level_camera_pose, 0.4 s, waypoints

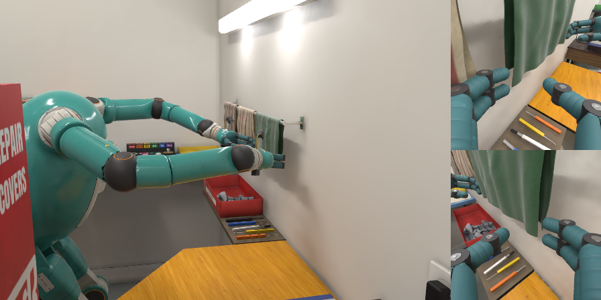R 137 272 1308, 42 21 89, 90 1 -43, 40, tips 0 -29 145, 12 28 147, -12 28 147. L 82 278 1572, 68 21 -70, -71 -1 -70, 40, tips 0 30 145, 12 -28 146, -12 -28 146. Base. Camera 1276, 0 18 98, 100 0 0
R534568577542521589590501457040t500500500i500500500m500500500 L521569643568521430429499430040t500500500i500500500m500500500 B500500500

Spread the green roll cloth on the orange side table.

R535569579542521588590502457040 L522570642569521431429499429041t500500501i500500501m500500501
